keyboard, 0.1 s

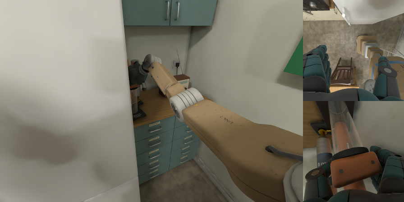R -161 339 791, -63 63 45, -73 -28 -63, 97, tips 0 -62 181, 43 61 184, 14 61 184, -14 61 184, -43 61 184. L -417 118 -2, 0 100 0, 90 0 43, 156, tips 0 97 180, 43 -93 183, 14 -93 183, -14 -93 183, -43 -93 183. Camera 577, 0 52 86, 100 0 0

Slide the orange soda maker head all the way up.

R> z4 thumb 0 2 0 index 0 1 0
